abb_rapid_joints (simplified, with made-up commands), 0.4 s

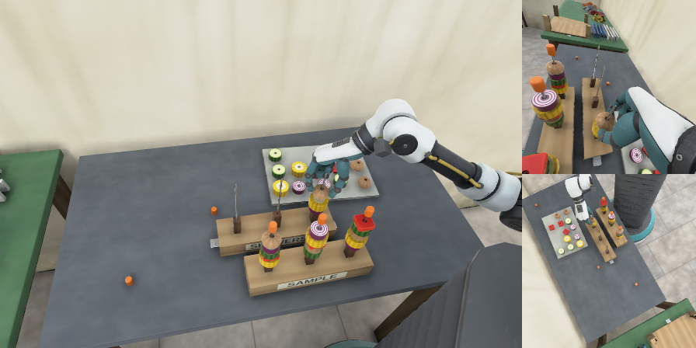R joints -3 27 120 43 -74 12, 418 -235 174, -6 34 -94, 98 17 0, 21, tips 16 22 124, 15 70 125, 6 44 65, -10 42 58, -22 41 53. Torso joints 450. Base. Camera 327 265 791, 29 -58 -76, -87 -48 4
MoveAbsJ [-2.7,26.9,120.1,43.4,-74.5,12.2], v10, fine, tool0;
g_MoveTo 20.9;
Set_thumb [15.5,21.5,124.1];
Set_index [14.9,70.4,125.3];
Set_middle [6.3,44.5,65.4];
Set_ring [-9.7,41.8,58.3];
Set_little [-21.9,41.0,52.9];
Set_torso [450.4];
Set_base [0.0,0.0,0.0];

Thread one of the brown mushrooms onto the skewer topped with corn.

MoveAbsJ [-3.2,25.7,118.5,42.6,-73.2,10.5], v40, fine, tool0;
g_MoveTo 21.3;
Set_thumb [15.5,20.4,124.1];
Set_index [14.8,71.4,125.2];
Set_middle [6.3,44.5,65.5];
Set_little [-21.7,41.0,53.0];
